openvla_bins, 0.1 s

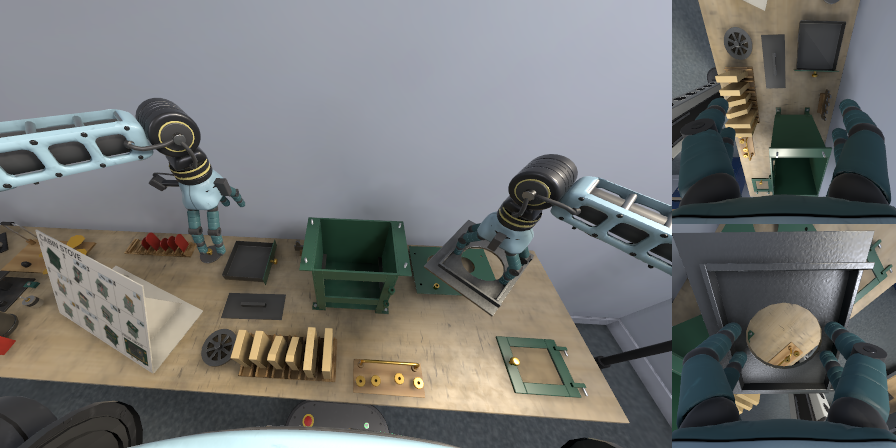R 333 78 537, 8 65 76, 67 53 -52, 87, tips 19 -53 132, 19 51 133, -19 51 133, -19 -53 132. L -246 -1 525, 0 64 77, 6 -77 64, 112, tips 19 66 131, 19 -66 131, -19 -66 131, -19 66 131. Base. Camera 788, 0 -64 -77

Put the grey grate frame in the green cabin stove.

112 121 132 129 137 137 255 128 128 128 128 128 128 128 128 128 128 127 127 128 128 128 128 128 128 255 128 128 128 128 128 128 128 128 128 128 128 128 128 128 128
